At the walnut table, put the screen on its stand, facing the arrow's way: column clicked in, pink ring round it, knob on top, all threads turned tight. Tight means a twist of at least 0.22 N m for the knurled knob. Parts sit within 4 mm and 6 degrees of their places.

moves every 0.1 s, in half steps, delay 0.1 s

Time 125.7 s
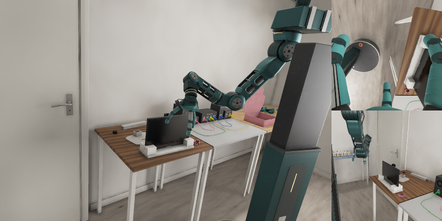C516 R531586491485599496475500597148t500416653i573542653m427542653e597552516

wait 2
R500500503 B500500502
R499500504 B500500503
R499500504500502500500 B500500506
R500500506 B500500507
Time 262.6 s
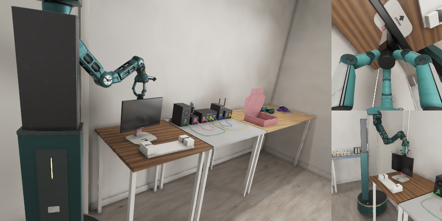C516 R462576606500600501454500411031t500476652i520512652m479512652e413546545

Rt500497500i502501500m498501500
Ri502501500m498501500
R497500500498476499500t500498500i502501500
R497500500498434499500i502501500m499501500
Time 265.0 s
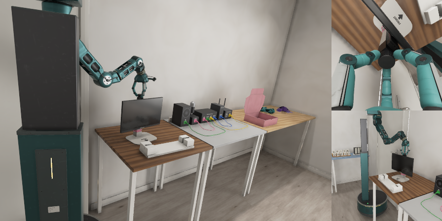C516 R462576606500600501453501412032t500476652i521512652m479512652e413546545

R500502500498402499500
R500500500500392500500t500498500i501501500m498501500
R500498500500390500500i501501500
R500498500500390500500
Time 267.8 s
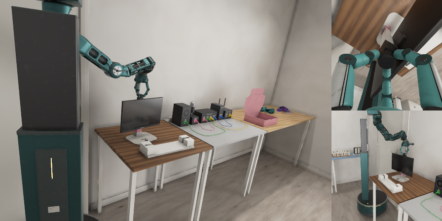C516 R461576606501600500584499446031t500476653i520512652m479512653e428526552

R500500500500514500500t500503498i495497497m506497497
R500500500498566499500t500505498i493496497m508496497
R500500500500598500500t500504498m507496497
R500500500502610501500t500505498m507496497
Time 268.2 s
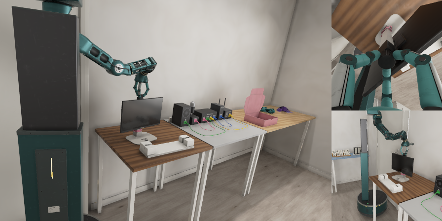C516 R461577606501600500571499430029t500477652i519511651m480512652e425534549

R500500500502610501500m508496497
R500498500500608500500t500506498i493496497m509495496
R500500500500608500500t500503499i496498498m504497498
R500500500500610500500t500499500i501500500m499500500
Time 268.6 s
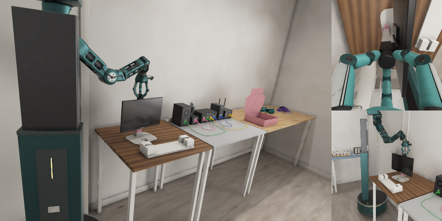C516 R461577606500600500499500400028t500477651i519511652m480511652e417544545

R500498500501586498500
R500498500501542498500t500498500i501501500m499501500
R500500500500486500500t500498500i502501500m498501500
R500502500497434500500t500498500
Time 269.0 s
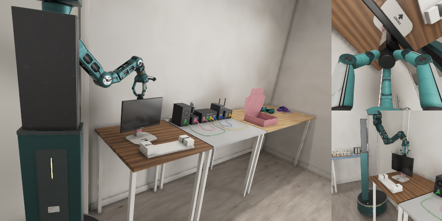C516 R461576606500600501453501411032t500475652i521512652m479512652e413546545

R500500500498402499500t500499500
R500500500500392500500t500499500i502501500m498501500
R500500500502390501500t500499500
R500500500500390500500i502501500
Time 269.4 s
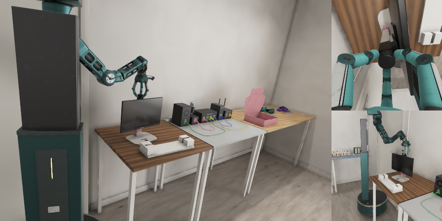C516 R461576606501600500521500402036t500474652i522513652m477514652e421540546

R500500500500390500500t500503501i497498501m504498500
R500498500500392500500i497498501
R500498500502416501500t500504500
R499498502500458500500t500501499i498499499
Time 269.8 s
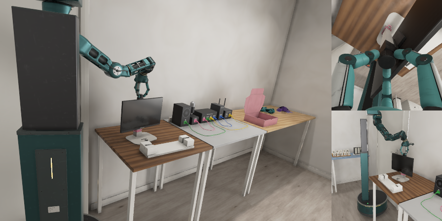C516 R461576606500600500584500446032t500475653i521512653m479512652e428527552

R500500500500488500500t500504498i495497497m505497498
Rt500505498i493496497m507496497
Rt500503499i496498498m503498498
R500498500500524500500t500503499i495497498m504498498
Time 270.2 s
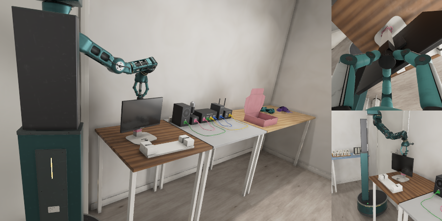C516 R461577606500600501589500455029t500477652i520511652m480511652e429525553

R500500500498568499500t500504498i494496497m505497497
R500500500500598500500
R500498500500608500500
R500498500500610500500t500505498i493496497m507496497
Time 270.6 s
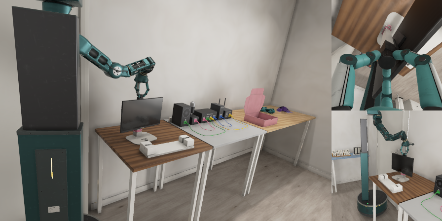C516 R461577606500600500556500417028t500477651i519511652m480511651e423537547

R500498500500610500500t500506498i492496497m508496497
R500498500503610500500t500503499i496498498m504498498
R501498498501610498500t500499500i501500500m500500499
R500498500500584500500m499500500
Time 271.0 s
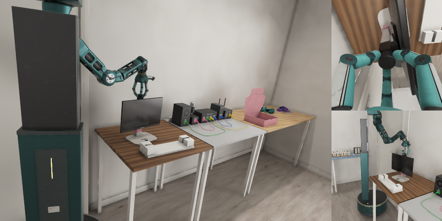C516 R462577606500600500479500402029t500477651i519511652m480512652e415545545

R500498500500542500500t500498500i502501500m499501500
R498500499500486500500t500498500m498501500
R498502499500434500500
R500502500498402499500i501501500
